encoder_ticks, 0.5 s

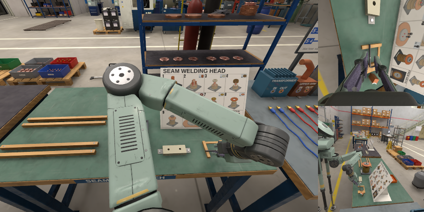R joints -17 110 85 140 99 94 -32, 525 -256 66, 50 -1 -86, 86 -2 50, 16. Torso joints 619. Base. Head -4 40. Camera 241 -5 538, 76 -5 -64, -6 -100 0
1852,3301,3015,3639,3174,3116,1683,16,619,0,0,2048,2008,2503

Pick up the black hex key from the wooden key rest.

1872,3280,3076,3619,3227,3095,1680,16,619,0,0,2048,2006,2504
